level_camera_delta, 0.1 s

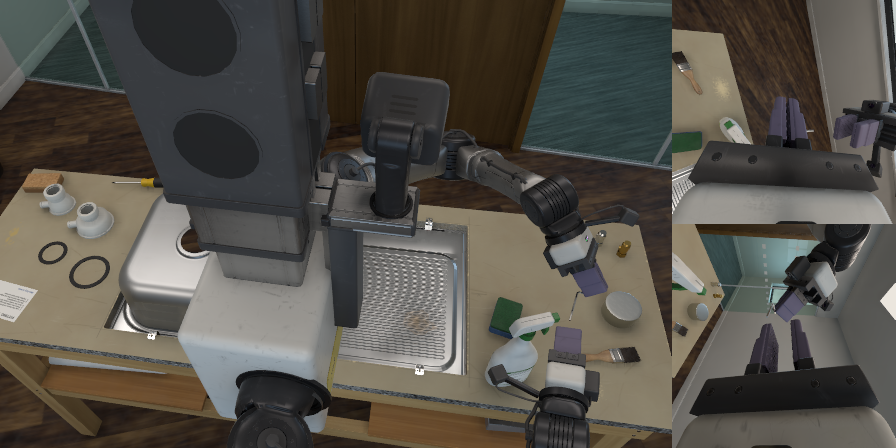R 353 825 422, 32 2 95, -21 -97 10, 19. L 427 828 527, 47 62 -63, -49 -41 -77, 2. Base. Camera 1273, -3 77 64, 100 3 0

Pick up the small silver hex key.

R500500501500500500500 L499478478495507497498
